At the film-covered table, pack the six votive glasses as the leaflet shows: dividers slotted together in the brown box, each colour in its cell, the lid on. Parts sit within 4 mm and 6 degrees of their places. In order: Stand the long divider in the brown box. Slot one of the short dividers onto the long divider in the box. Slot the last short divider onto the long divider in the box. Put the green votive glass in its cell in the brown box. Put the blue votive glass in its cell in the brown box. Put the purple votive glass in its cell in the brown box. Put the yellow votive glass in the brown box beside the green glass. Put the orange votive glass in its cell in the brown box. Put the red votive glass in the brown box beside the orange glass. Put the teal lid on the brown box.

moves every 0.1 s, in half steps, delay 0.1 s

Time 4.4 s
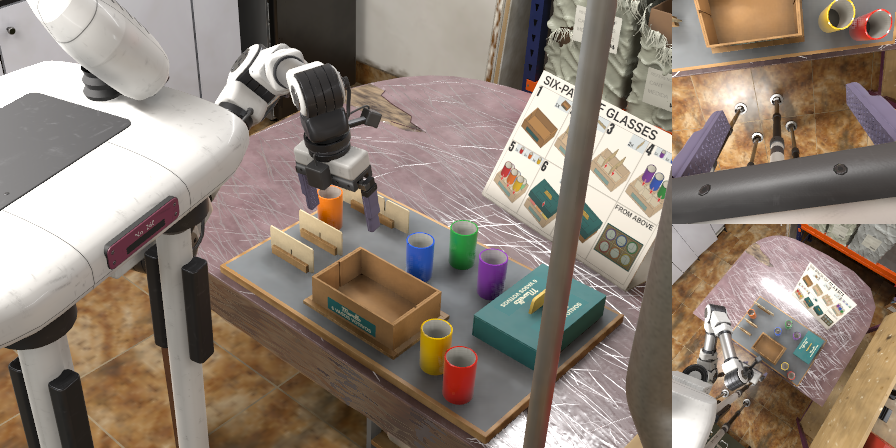C534 R501709567516598508577493437110e464684642

hold
B498503500
B493511500
B487521500
B482529500
B479534500
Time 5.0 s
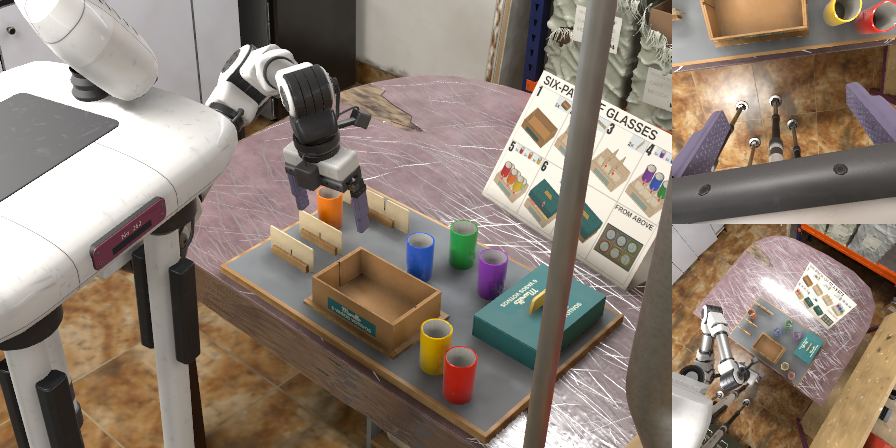C534 R495709567516598508577493437110e460684642

B478534500
B481530500
B486521500
B493511500
hold
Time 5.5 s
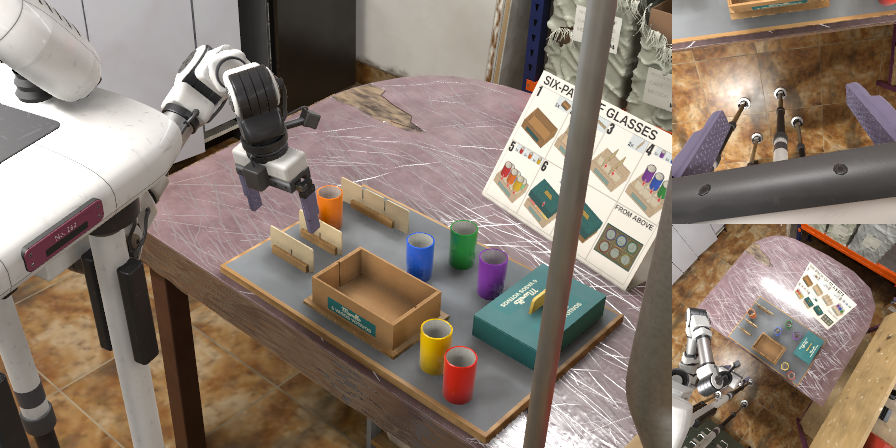C534 R477709566516598508577493437110e442684642

hold
hold
hold
hold
R505506519502508498460e478502512
R511512541506516497460e453502524
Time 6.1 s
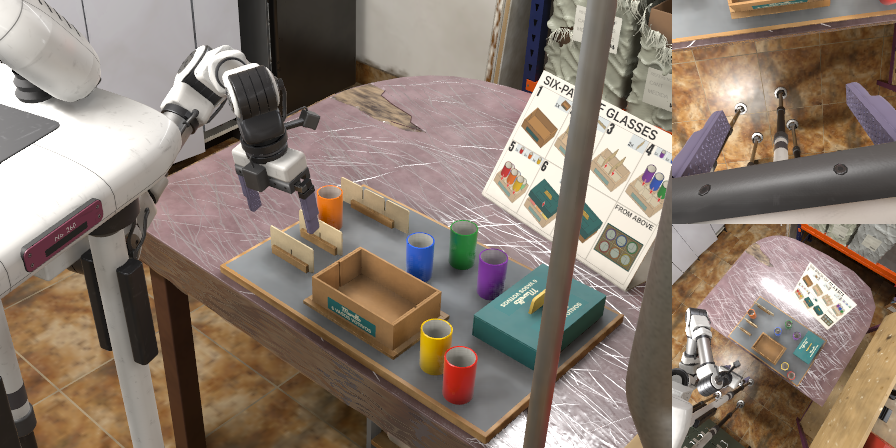C534 R477709566516598508577493437110e441684642

R518518568507526495460e429508535
R523524583509532492500e416518541
R527526595510536488460e410532544
R527528597510538488460e407536539
R529526596510540488460e404534531
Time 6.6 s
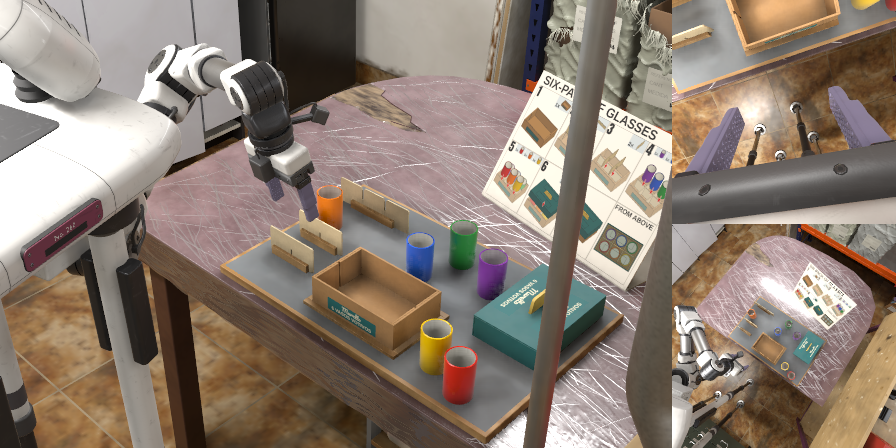C534 R482714583523597511561494421073e424687650

R529526594510540486460e409540526
R529526594508538486473
R527528595508538486500
R529528594505538485500
R528526593505540485500
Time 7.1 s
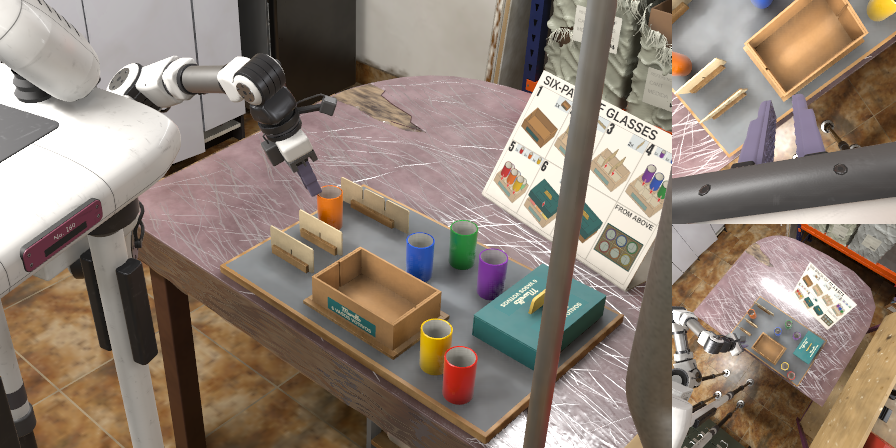C534 R489720607537593507531495405017e404701657

R528526593505538485500
R528528591504538485500
R526528591503538483500
R526526591501538484500
R526526591501538484500e495574495
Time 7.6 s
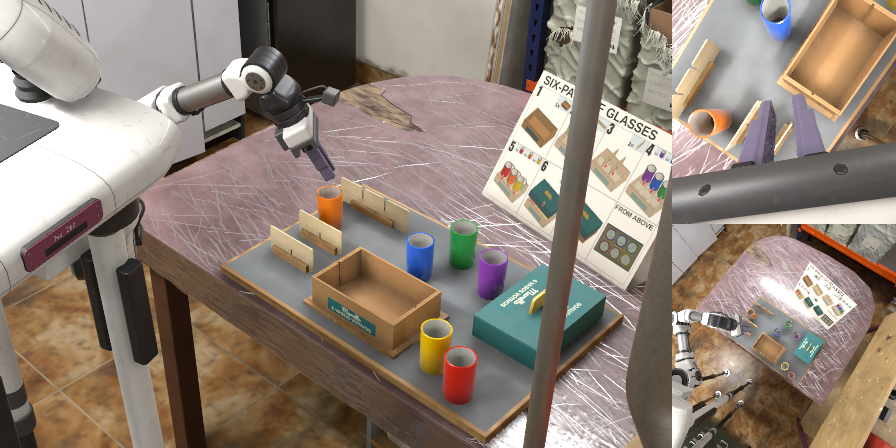C534 R497727630549587496497497400017e395723660

R528526589499538484500
R528530589499538484500
R526532591497538484500
R526538591495538485500
R524544593495538485500
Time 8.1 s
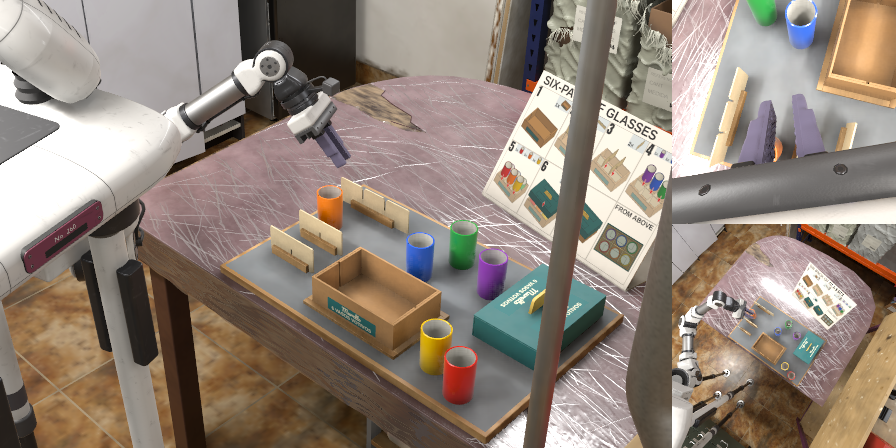C534 R503734653556579477465498406017e396739658

R524552591495538485500
R524558591496536487500
R523562583494532489500
R519562572494528491500
R513550553497520492500
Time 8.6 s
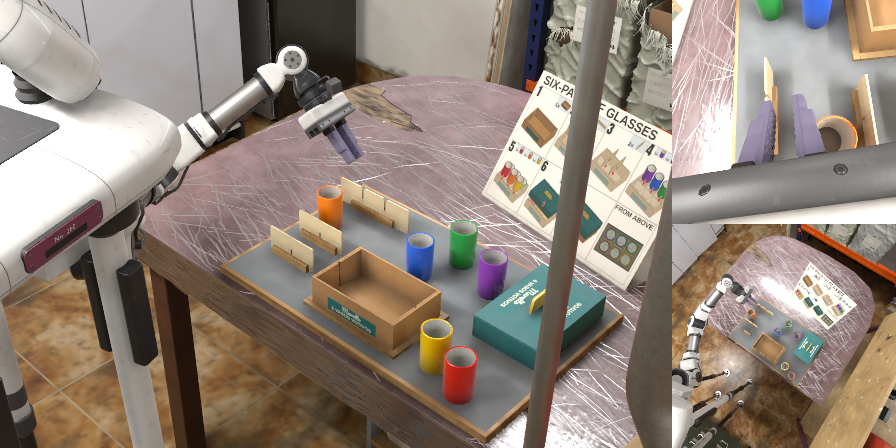C534 R509747676554571455437499422017e408743658

R508534535499512496500
R503516518
hold
R500500500500500500500
hold
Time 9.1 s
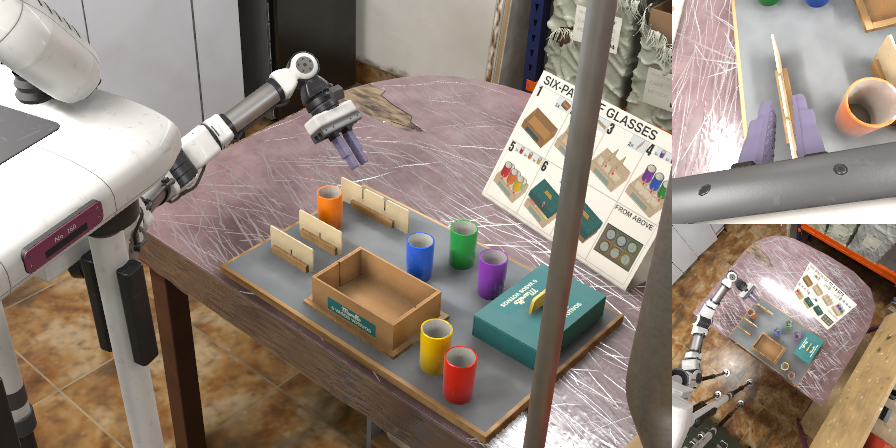C534 R511755684551568448429500429017e416741657

hold
Re494492501
Re485474507
Re477458510
R500500502e475446510
Re479446508
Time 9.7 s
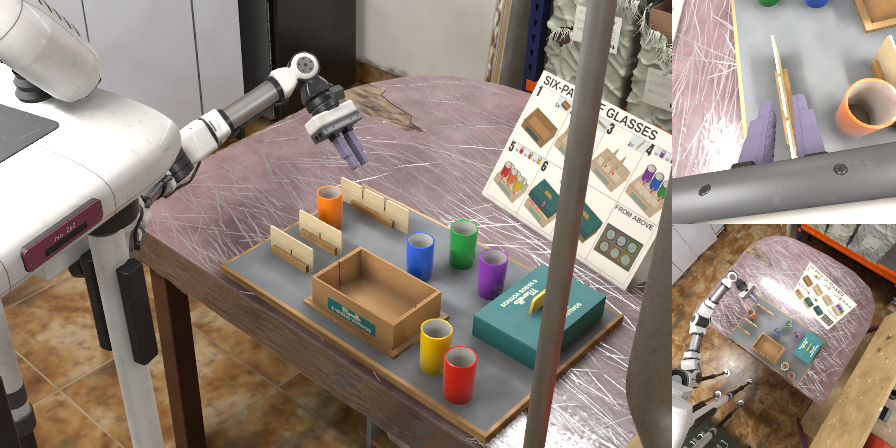C534 R511755684551568448429499429017e414737658

Re481444505
R500498500e484448503
hold
Re492442499
hold
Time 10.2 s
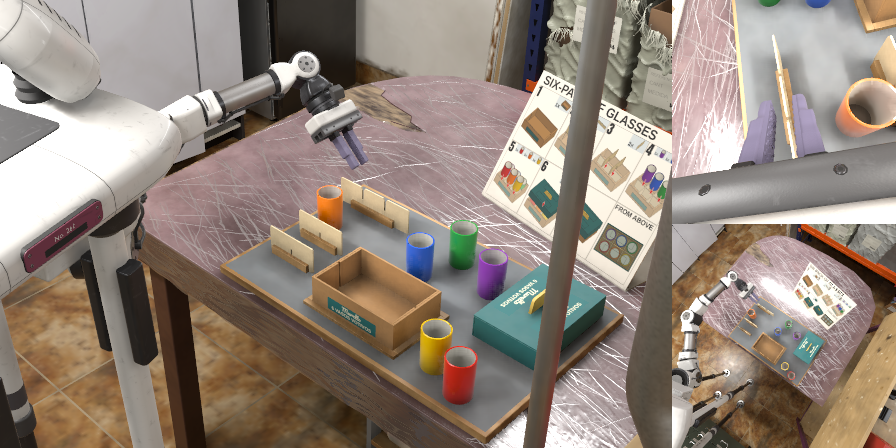C534 R511755684551568448429500429017e410724660

hold
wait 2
R508514497502500500500
R515528491
R524546484
R529554479
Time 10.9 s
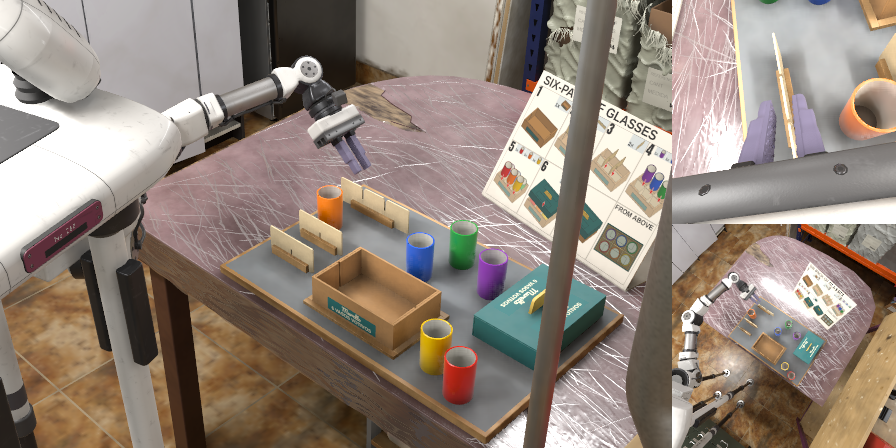C534 R513758683552569449429500429017e410726659

R528558477
R524552477
R517540483
R512528486502500500483
R507516493
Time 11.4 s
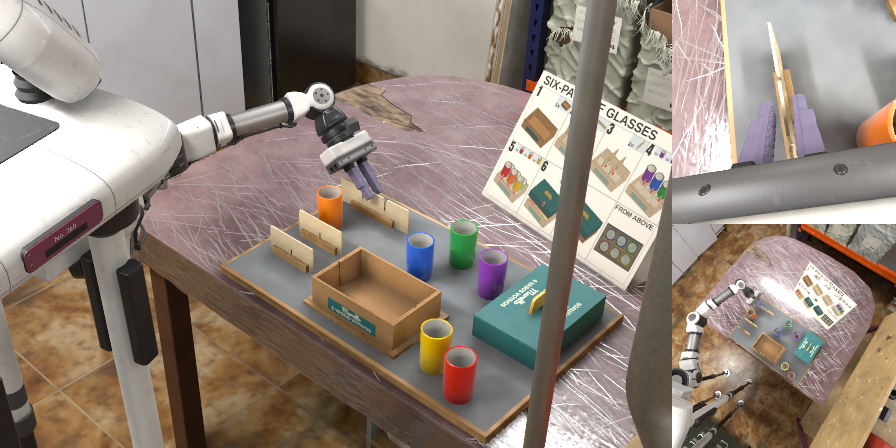C534 R519771678552569449429500429017e413732659

hold
R502502500
hold
hold
hold
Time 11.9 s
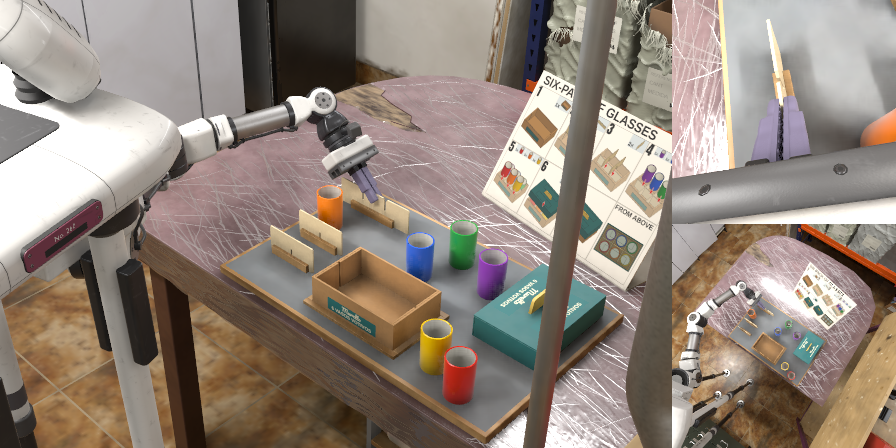C534 R520772677552569449429501429002e413733659

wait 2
R500480500
R500454500
R499424492
R499408480
R498410456
R498424431
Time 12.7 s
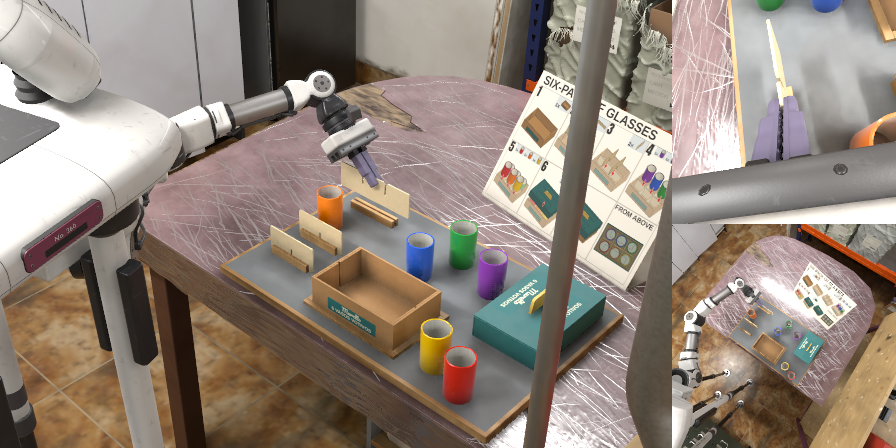C534 R520759676552569449429501429002e412727659

R498452407
R498474395500500500500e458478501
R497490389e462482501
R497496387e467488500
R496498385500500500500
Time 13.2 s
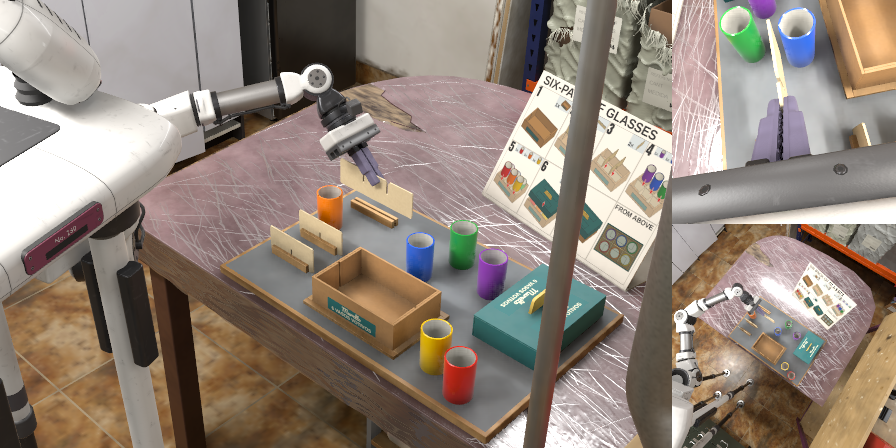C534 R519748653552569450430501429002e402720660

R496502385500500502500
R497500387
R497500387
R497500387
R497500389500500500500
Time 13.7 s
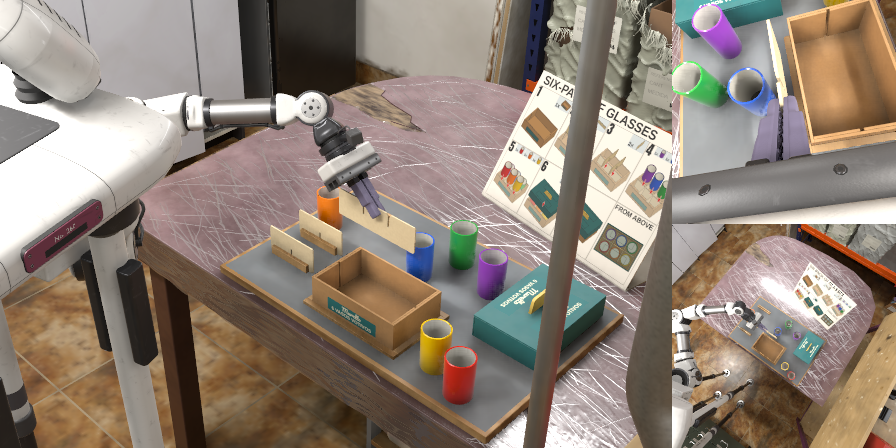C534 R518748624551570450430501429002e398716660

R498506397
R498512409500500502500
R497520438
R498522466
R500516490
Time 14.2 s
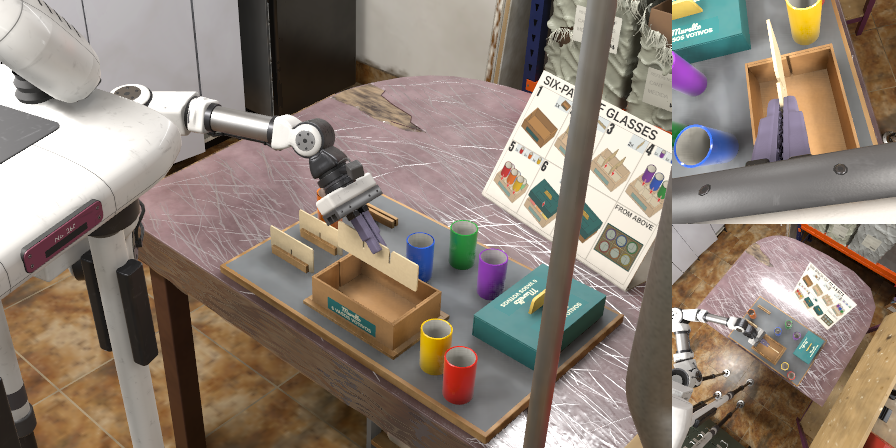C534 R517751600551570450430500429002e402710659

hold
R500502500
hold
hold
R498506500500500498500
R498510498497500494500
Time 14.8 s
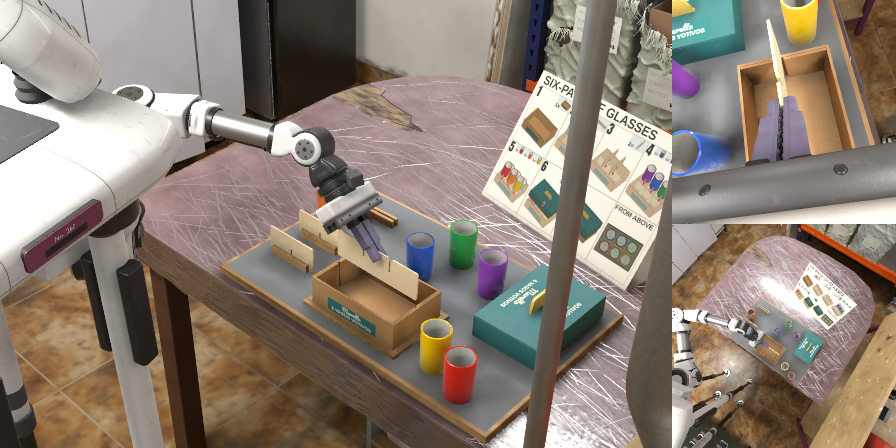C534 R517753598551570450430500429002e402710659

R498514498
R500512500
R500508500
hold
hold
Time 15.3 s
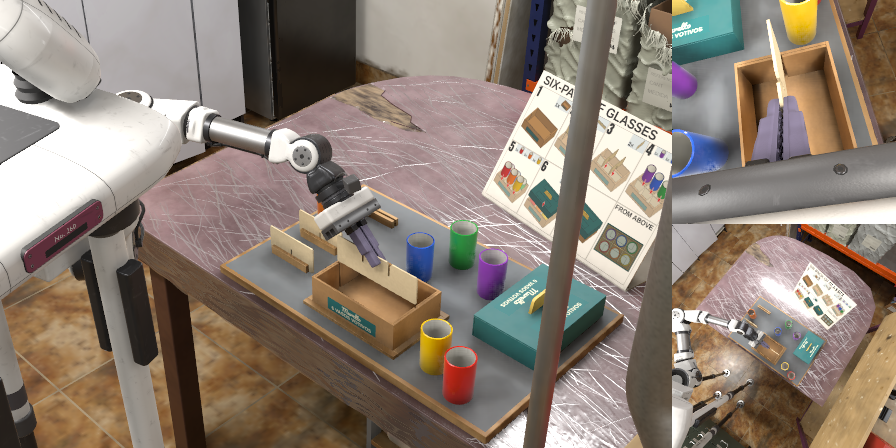C534 R517755598552568449430501429002e401713659

hold
R500504500
R500508500
R500512500
R500514500
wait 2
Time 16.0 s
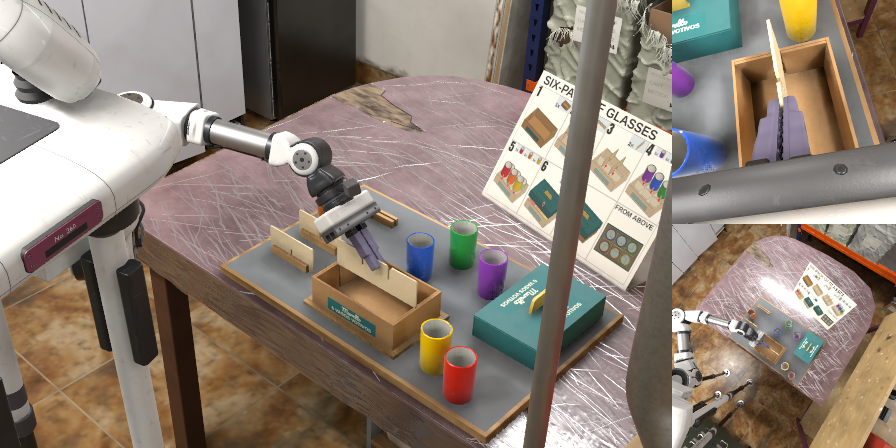C534 R517758598552568449430501429002e401714659

hold
R500518500
R500536500
R500552500
R500552500
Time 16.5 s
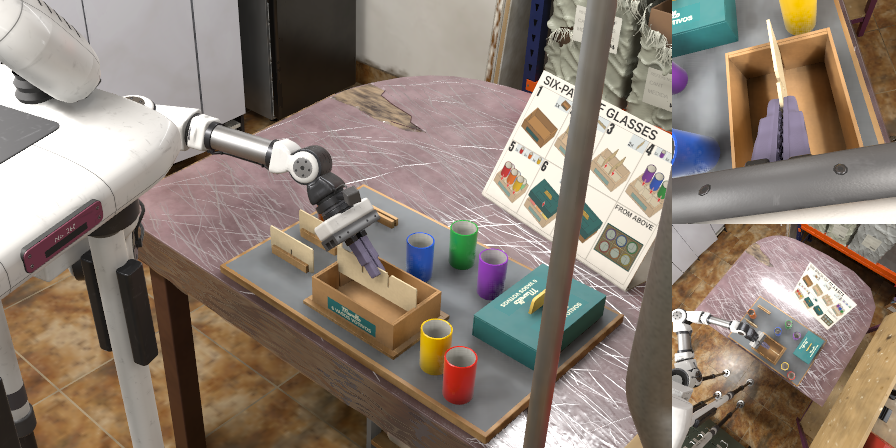C534 R517762598552568449430501429002e401716660

R500548500
R500538500
R500522500
hold
R500502500
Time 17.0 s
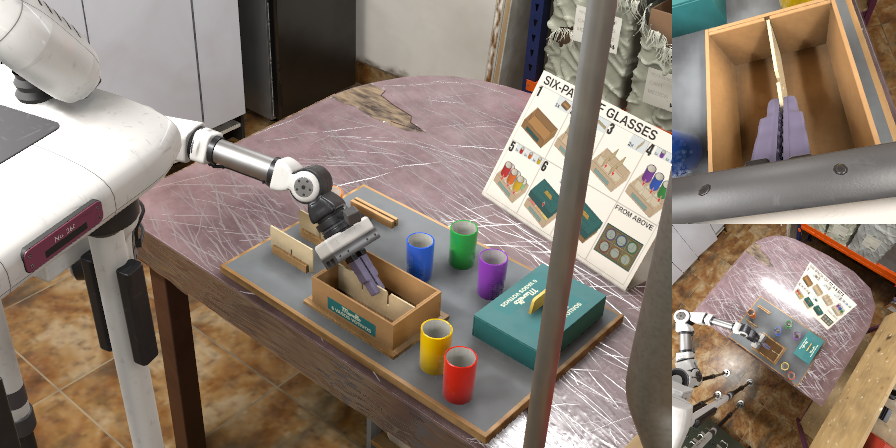C534 R517772598552568449430501429002e402721660

hold
hold
R500502500500500500513
hold
hold
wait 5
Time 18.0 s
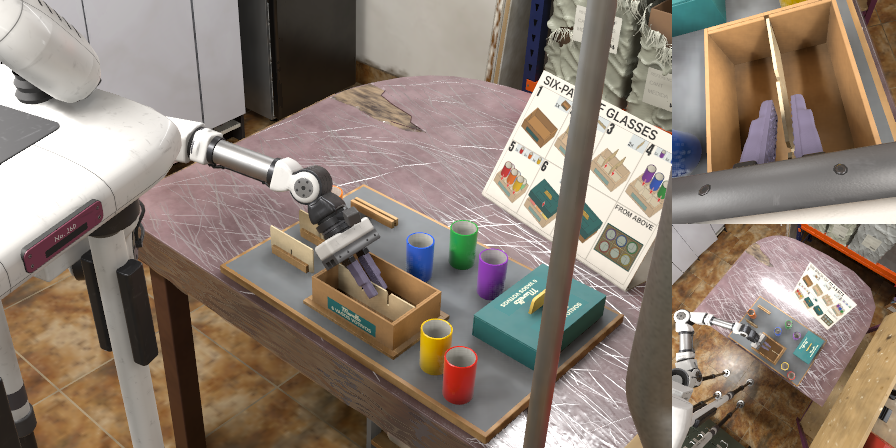C534 R517772598552568449430501429015e402721660

R500480500
R498456502500500500503
R488432512
R476424525
R457432544
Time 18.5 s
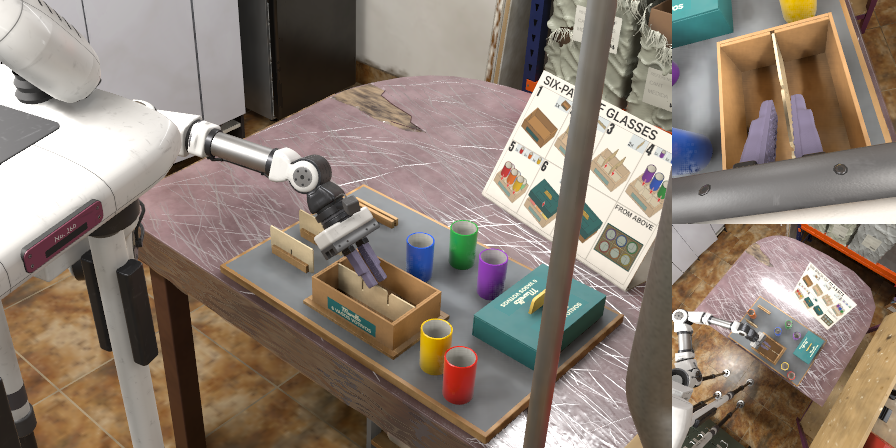C534 R516764599552568449430501429016e400718660

R441452559500502500500
R427474572
R422488577
R420496579500500502500
R420498579
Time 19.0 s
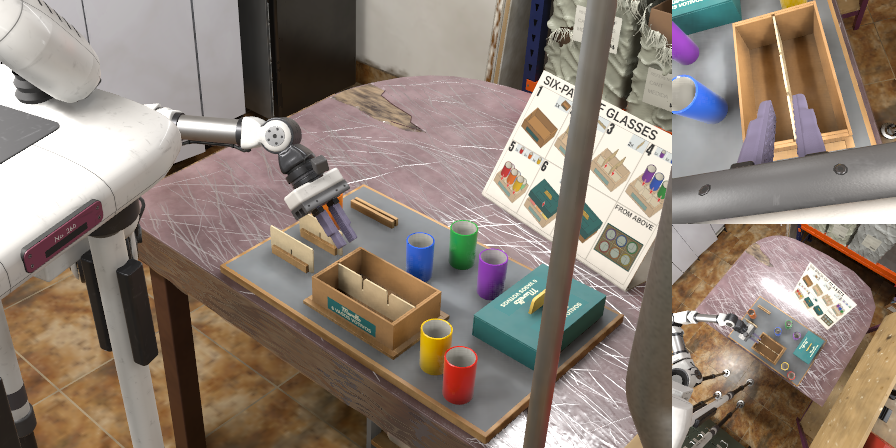C534 R501753614552569449429501429018e381719657

R420498579e422516473
R421500581e430514472
R420502579
R422506579
R427510572
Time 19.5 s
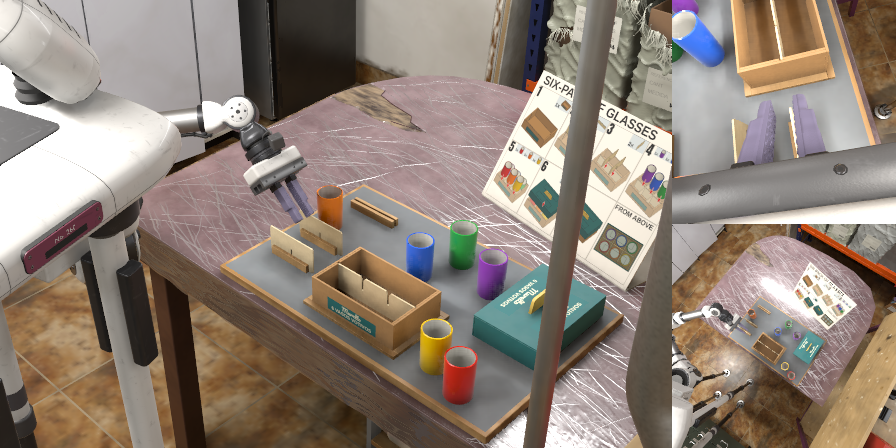C534 R481753634552569450430501429018e362724650

R436516562
R453518547
R471516531
R486510515
hold
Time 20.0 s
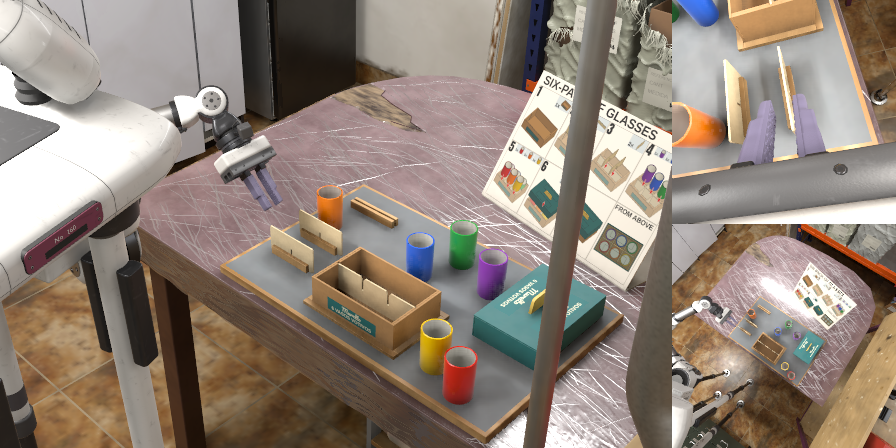C534 R467756648552569450429501429018e353729645

hold
hold
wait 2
R502500500
hold
R502500500
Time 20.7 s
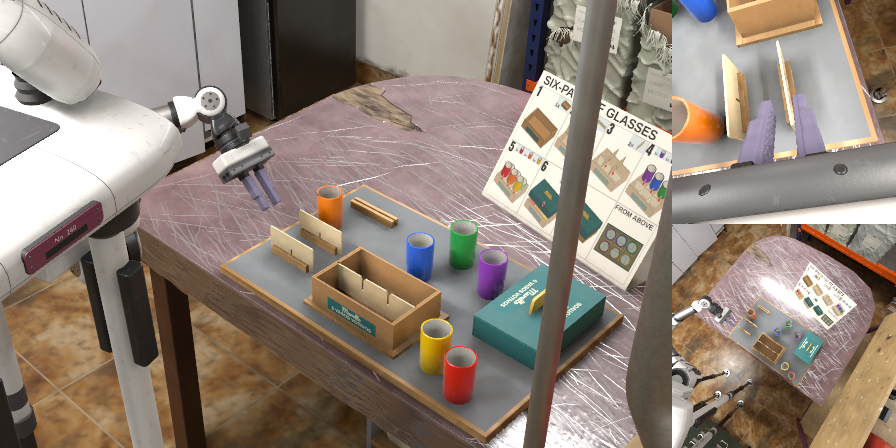C534 R467757649551569450429501429018e353729645

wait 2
R509520492
R517540483500500502500
R524560474
R528562473
R524556475
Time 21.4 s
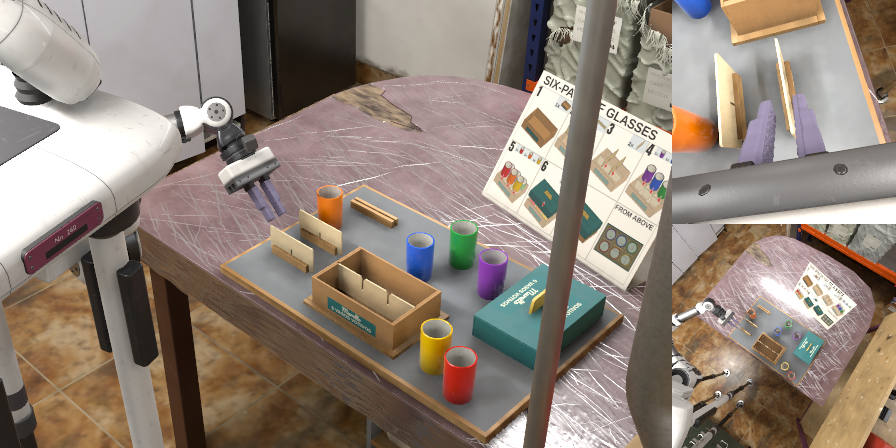C534 R470764646551570450429500429018e355731646

R517540483500500500482
R508522490
R505508495
R502502500
R500502500
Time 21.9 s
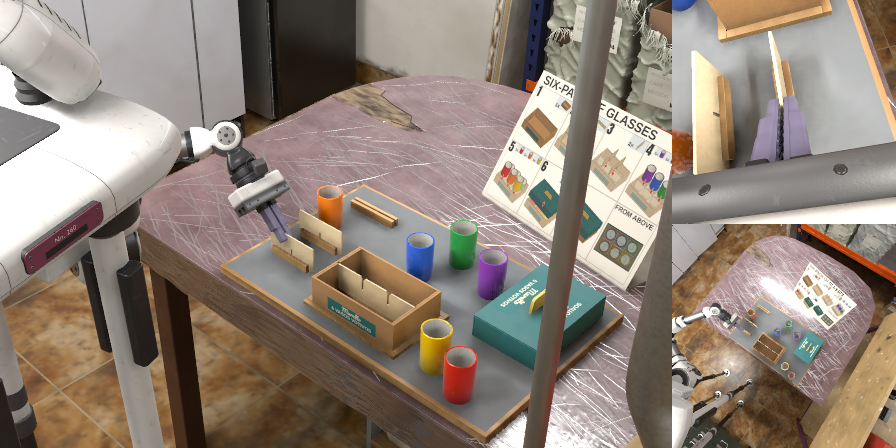C534 R474773642551570450429500429003e357736646

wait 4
R500480500e500482502
R500454500
R506422499500496500500
R514406498500492500500
R534412496500482500500
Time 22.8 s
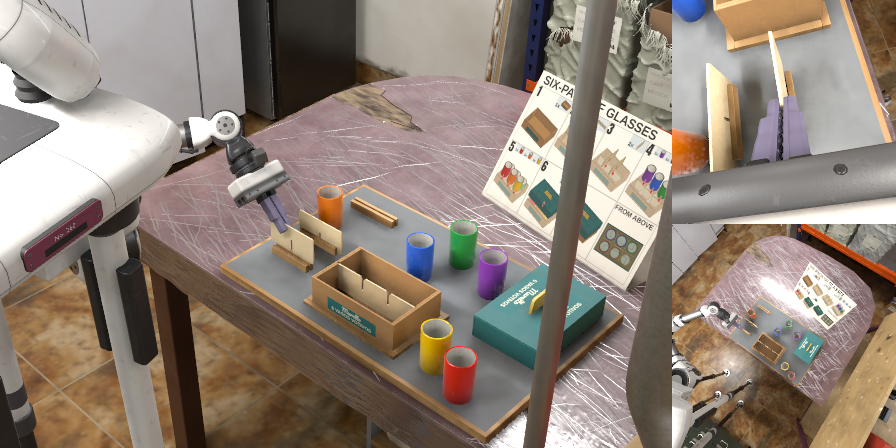C534 R474764642551570450430500429002e357731647

R554434493500470500500
R567464486500462500500
R567486486500460498500
R564498483500460498500
R560500481500460498500e523424502
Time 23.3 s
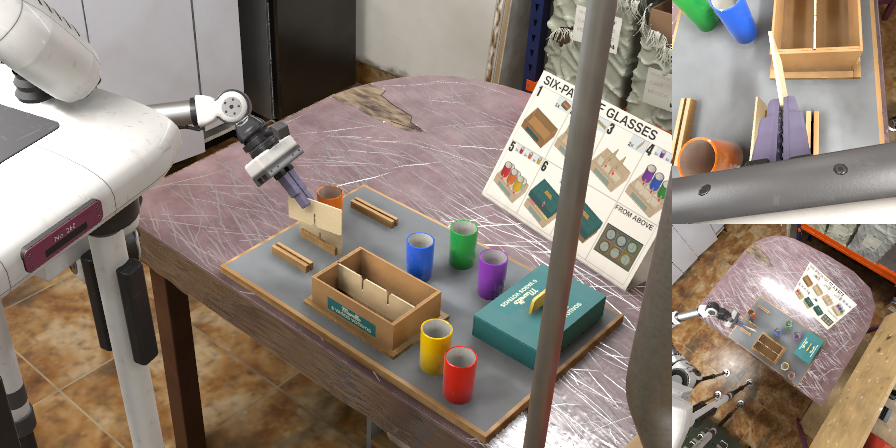C534 R487750640562570464450500414002e361717650

R553500481500458500500e530402497
R549502479500458500500e539390491
R545502476502458500500e545402492
R540500473502458500500e550432497
R533500468500458500500e548476510
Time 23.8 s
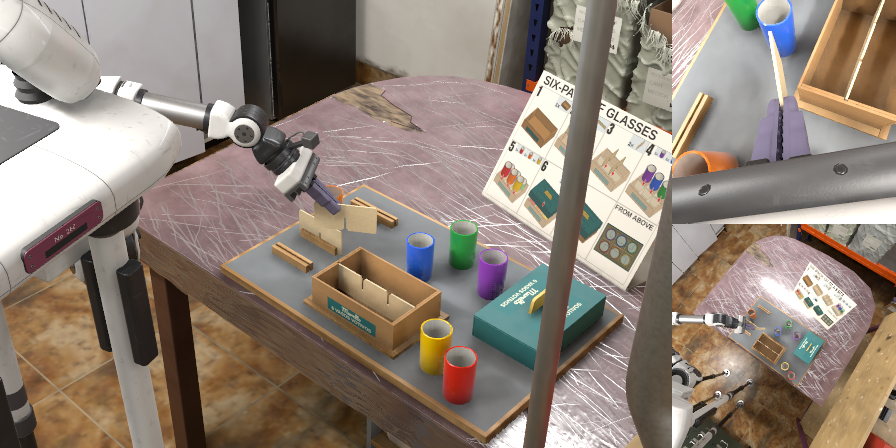C534 R500750634571570488483501402002e370695649

R531500466500458500500e553514523
R527498467500458498500e561520524
R524498465500458498500
R519498460500458498500
R515500457500458500500
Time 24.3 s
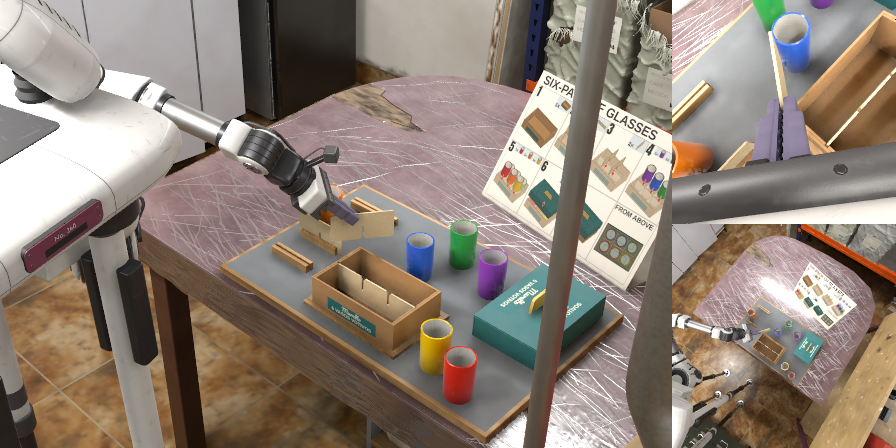C534 R507750625571570513517500402002e384694653

R508500454500458500500e602514515
R504498451500460500500e609520509
R501500447500460500500
R497500448502460500500
R493502448502462500500
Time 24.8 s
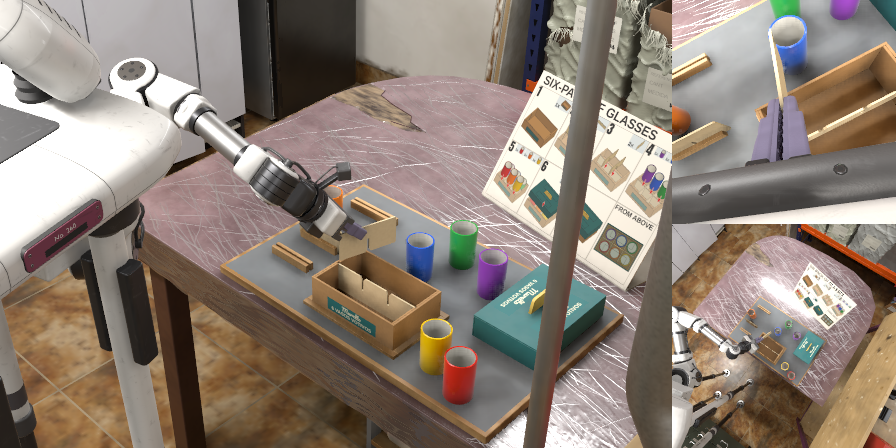C534 R510750613563569536550500413002e410695655

R492506453502466500500
R494516465500474500500
R496522478500484500500
R497518492
hold
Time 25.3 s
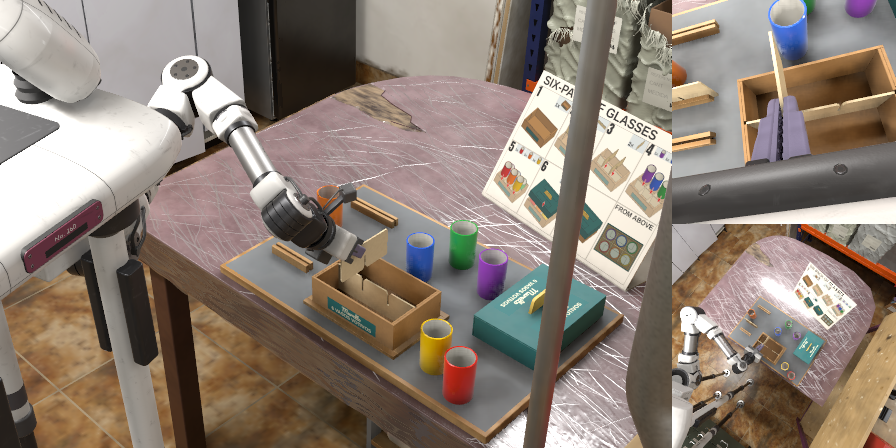C534 R508753603552568551570500429002e433692649

hold
hold
R502512498
R499524496498502500500
R499536496
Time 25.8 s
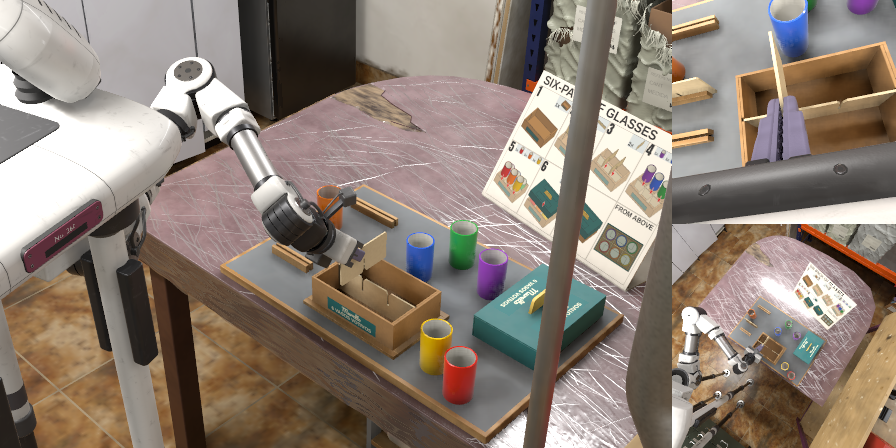C534 R508754603551568552571500429002e434693649

R500544498
R500552500
R500556500
R500552500
R500544500
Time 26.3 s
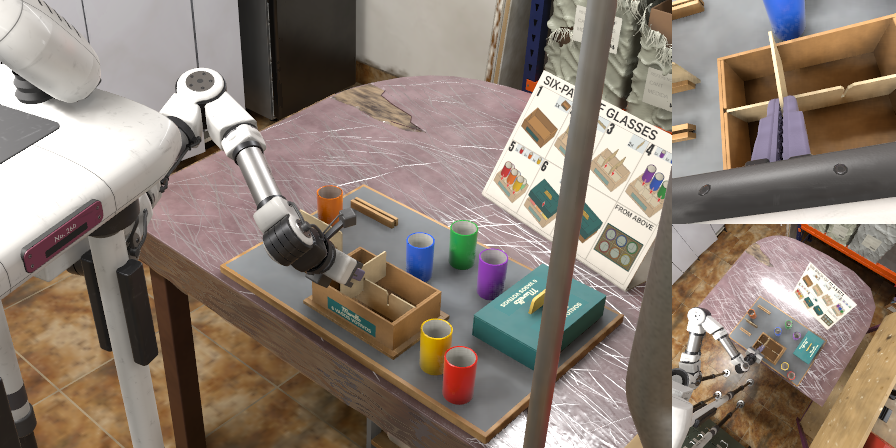C534 R508766602552569551570500429002e437699649

R500526500
hold
hold
R500502500500500500513
hold
hold
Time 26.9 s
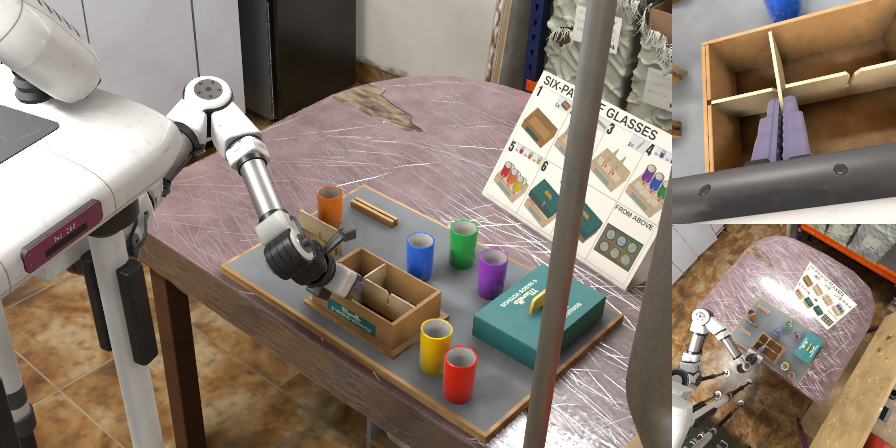C534 R508771602552569551570500429002e439702650

hold
hold
hold
hold
hold
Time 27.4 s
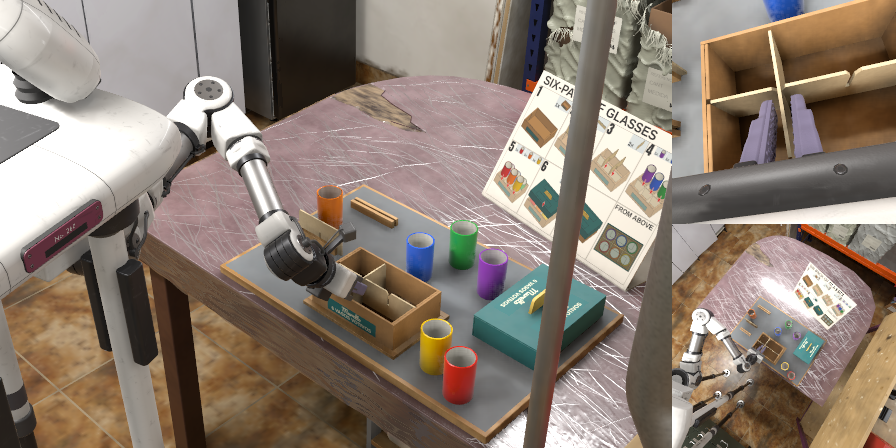C534 R508772602552569551570500429015e439702650

R500476500e493480497
R498450502500498500503e485466496
R498424511500490500500e479454496
R497416519500480500500
R497436531500470500500
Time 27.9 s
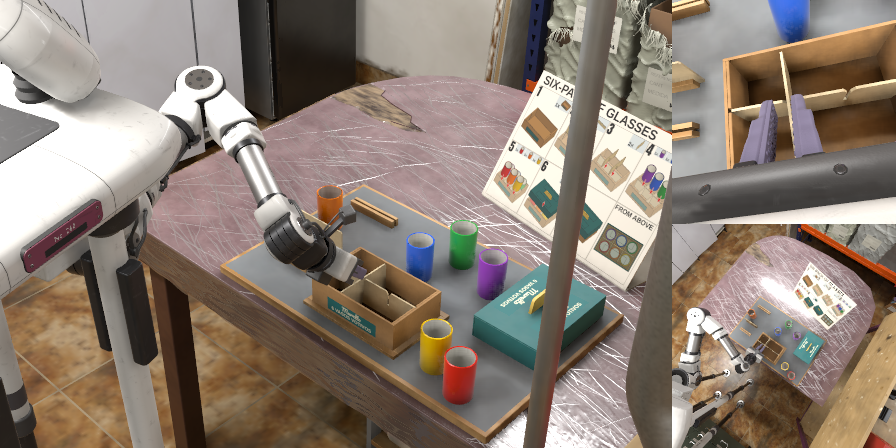C534 R508761604550569553573500432017e437697649

R494466538500462500500
R493488542502460500500
R493496540502458500500
R491498540502458500500
R492498538500458500500
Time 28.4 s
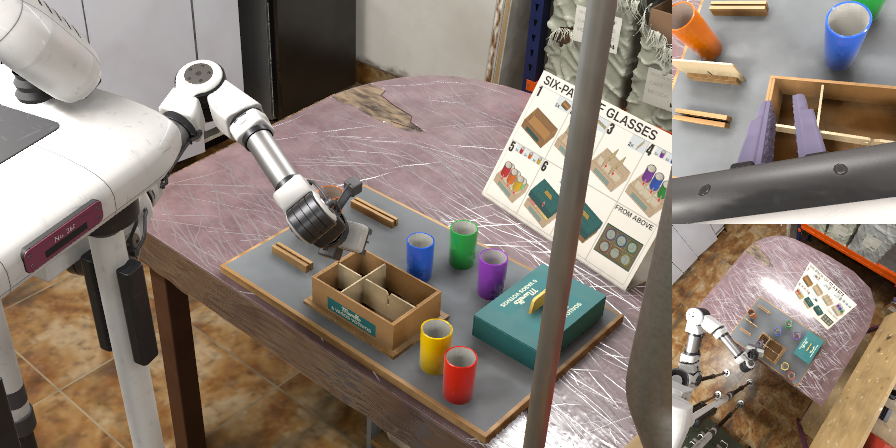C534 R506754613530569566591499459018e438693647

R492498538500458500500e514478485
R492500538500458500500e513470481
R492498538502458500500
R490498538502460502500
R490498538500460502500e511498492
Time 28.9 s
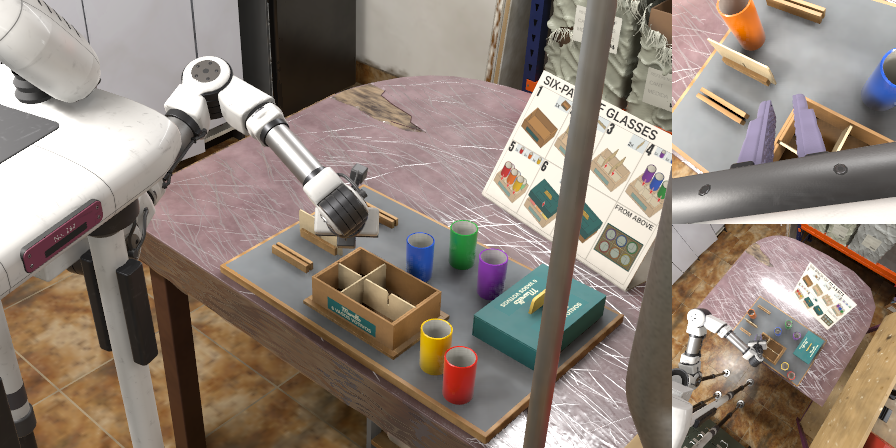C534 R504754623504568573600499495018e442690644

R492498536500458500500e510480486
R492498534502458500500e510482486
R492498534502458500500e511496492
R492500536500458500500
R494500534500460500500e509498494
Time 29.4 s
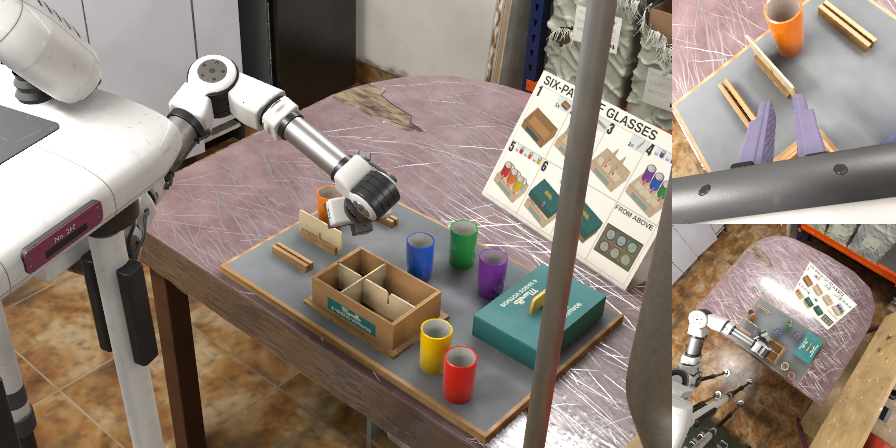C534 R502753632478568570595499531018e444688642

R492504534500460500500e510488488
R494506534502460500500e512494490
R494512534500460500500e513498492
R495516529500464500500e514498489
R496516523500474500500e511500492
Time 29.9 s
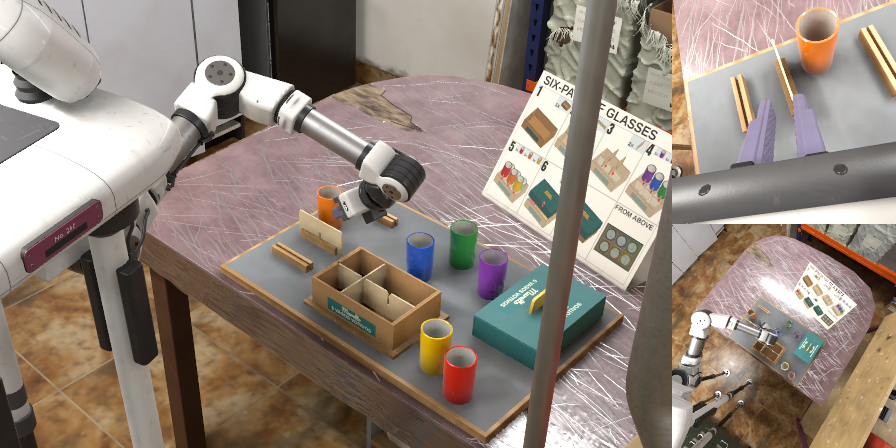C534 R501755641455568557578499562018e447688640

R497514517502484500500
R497508509500492500500
hold
R500500500
hold
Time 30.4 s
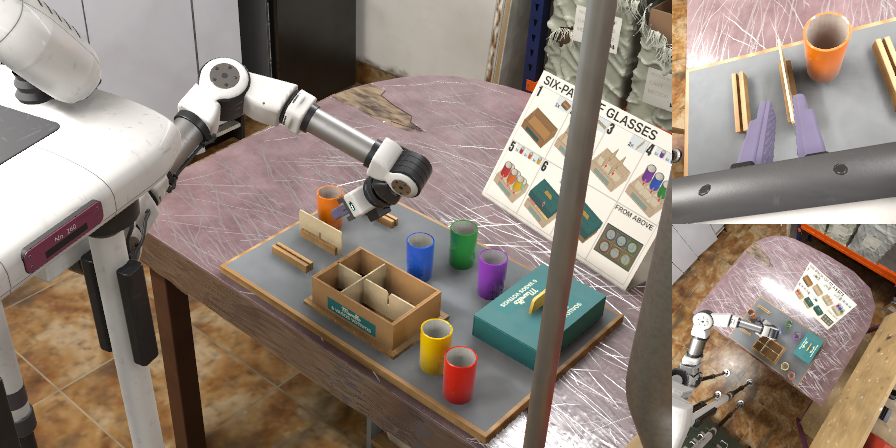C534 R500757644449568552571499570018e448688639

hold
R492518510
R483538519
R473558529
R471564529
R474556527
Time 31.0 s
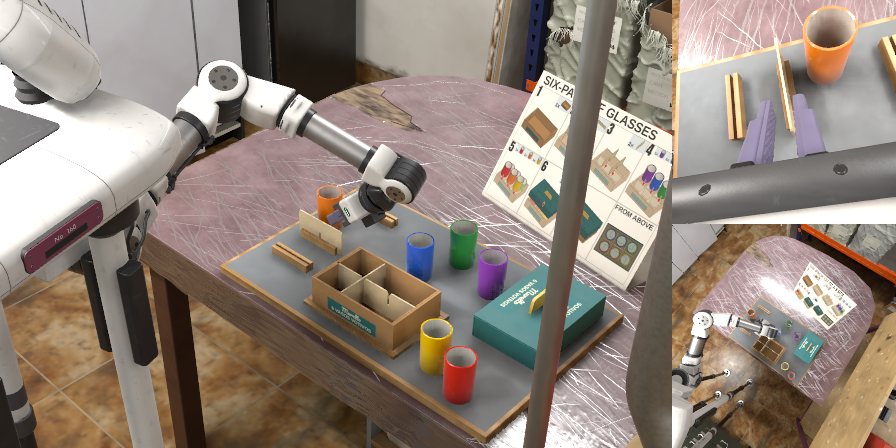C534 R497764647449568552571499570018e447691642

R481540520502500498482
R490522510
R496508503500500500500
hold
R500500500
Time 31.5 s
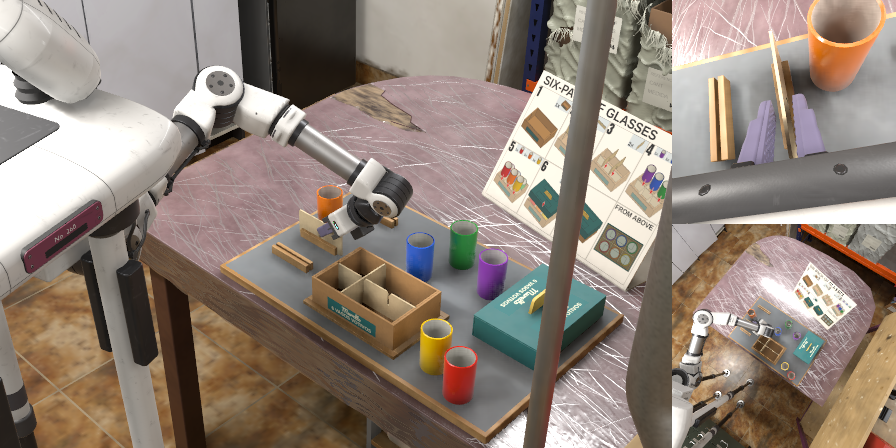C534 R493773651449568553571498570012e444695645

hold
hold
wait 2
R500478500
R500452500
R503422495500504500500
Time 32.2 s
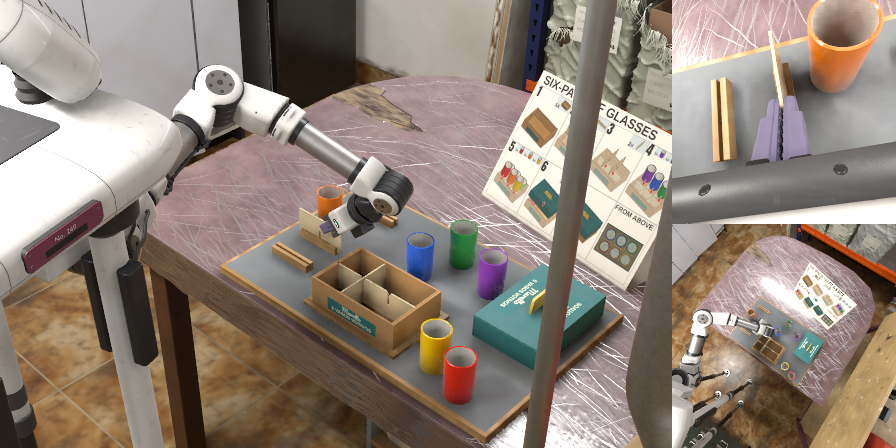C534 R493770651449568553571499570002e444694645

R506408489500510500500
R512414476500522500500
R516436463500532500500
R520466454500538500500
R522486451500538502500
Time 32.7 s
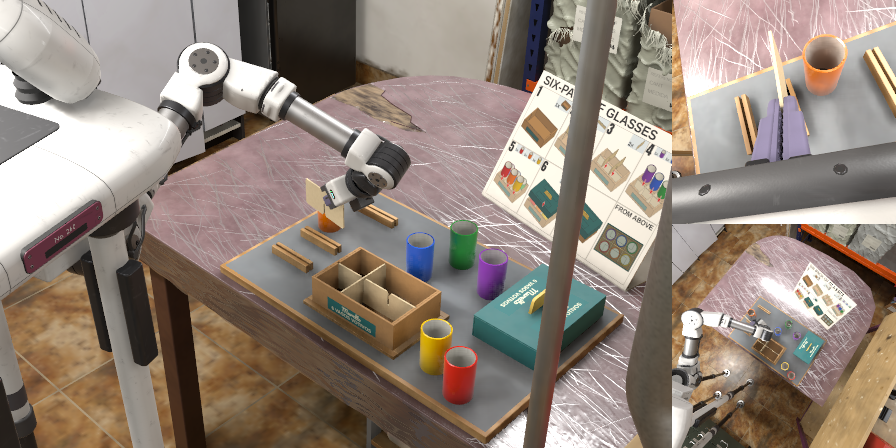C534 R496751645459568561582498557002e440682641

R524498451500538502500
R524502451500538500500
R524502451500540500500
R524500449498540500500e505506503
R524500449498540500500e506520511
